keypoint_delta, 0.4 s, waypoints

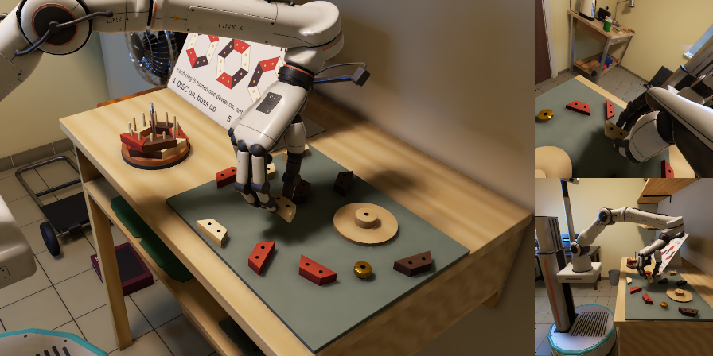R 27 585 782, 10 99 -12, -76 0 -65, 22, tips 22 45 176, 34 88 178, 9 87 177, -14 58 84, -30 58 76. Base. Camera 661, 1 57 82, 100 -2 0

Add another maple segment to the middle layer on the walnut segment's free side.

R468476529489500502524500511t501513496i499494498m499494498r499501496l500501497 B500500500
